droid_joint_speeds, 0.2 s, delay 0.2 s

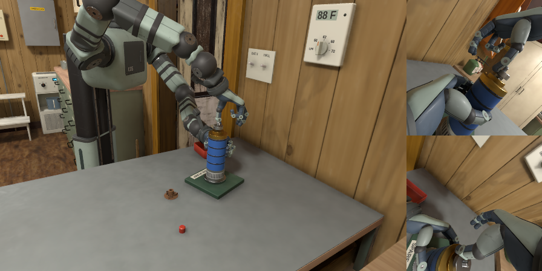R joints 130 35 31 93 17 -17 -62, 585 -204 201, 0 0 -100, 79 61 0, 51, tips 17 7 104, 20 70 106, 5 71 105, -8 34 56. L joints 46 -4 99 60 -23 7 -45, 560 -237 125, 15 -99 -2, -99 -15 0, 52, tips 13 -7 104, 17 -71 105, 3 -71 105, -10 -70 102. Torso joints 808. Base. Camera 752 -984 470, -28 88 -37, 95 32 4

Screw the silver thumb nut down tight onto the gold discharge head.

[0.03, 0.09, -0.08, -0.05, -0.03, -0.09, -0.10, 0.42, -0.008, 0.000, 0.000, 0.000, 0.000, 0.000, 0.000, 0.000, 0.000, 0.000, 0.000, 0.000, 0.00, 0.01, 0.00, 0.01, 0.00, 0.01, 0.00, 0.54, 0.000, 0.000, 0.000, 0.000, 0.000, 0.000, 0.000, 0.000, 0.000, 0.000, 0.000, 0.000, 0.000, 0.000, 0.000, 0.00]
